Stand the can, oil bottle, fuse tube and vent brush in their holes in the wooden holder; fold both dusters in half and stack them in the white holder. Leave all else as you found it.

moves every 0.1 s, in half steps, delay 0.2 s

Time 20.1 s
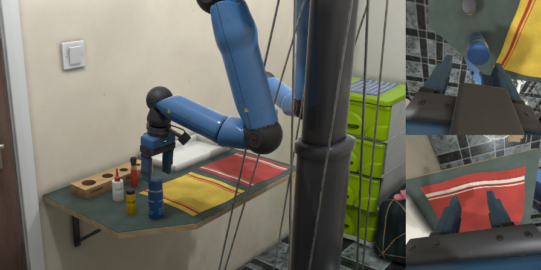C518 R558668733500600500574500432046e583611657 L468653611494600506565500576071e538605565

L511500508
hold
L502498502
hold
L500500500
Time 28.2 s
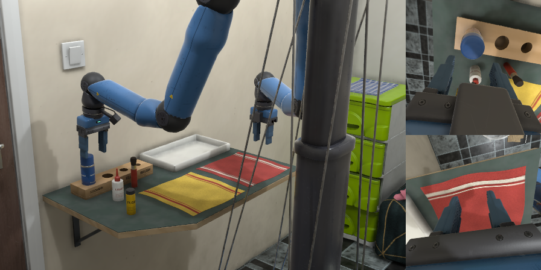C518 R558668733500600500574500432046e583611657 L417652653493600506565500576063e485606602

L577520460
L562514469
L542510478
L522506489
hold
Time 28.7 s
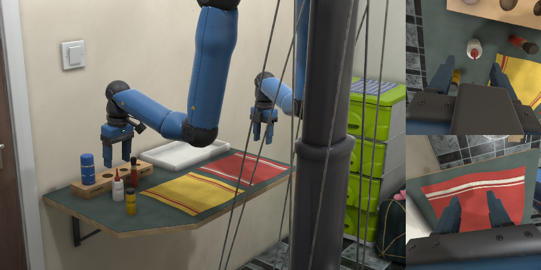C518 R558668733500600500574500432046e583611657 L435656643493600506565500576063e501611590

L500500500
hold
L498504500
L495524503
L493548505
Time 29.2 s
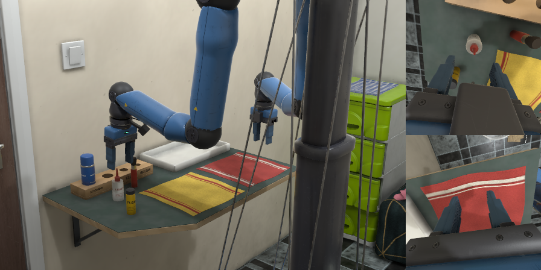C518 R558668733500600500574500432046e583611657 L436657643493600506565500576063e502611590

L489566508
L486574510
L489566508
L493550505
L495526503
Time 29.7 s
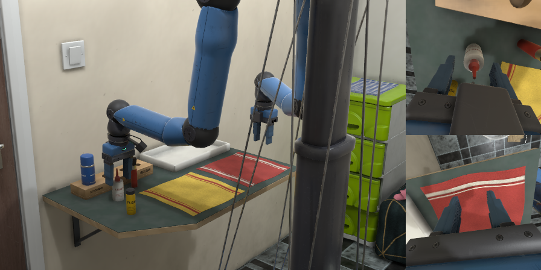C518 R558668733500600500574500432046e583611657 L434673645494600506565500576063e500610591

hold
hold
L502500498500500500461
L500500500
hold
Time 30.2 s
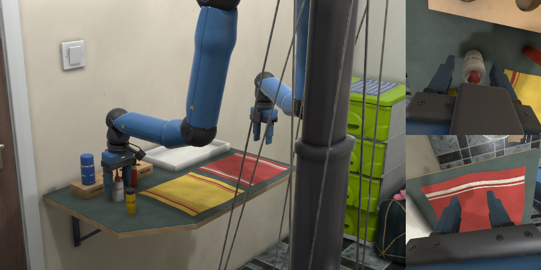C518 R558668733500600500574500432046e583611657 L433678645493600506565500576063e498610592

hold
hold
hold
hold
hold
